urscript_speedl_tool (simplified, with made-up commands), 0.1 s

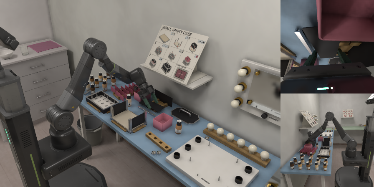R 85 877 1375, 47 80 -38, 64 0 77, 70. Base. Camera 908, 0 50 87, 100 0 0

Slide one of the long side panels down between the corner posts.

speedl(in_tool([-0.055, -0.031, -0.063, 0.02, -0.04, -0.02]), a=5)
rq_move(107)
set_base([0.000, 0.000, 0.00])
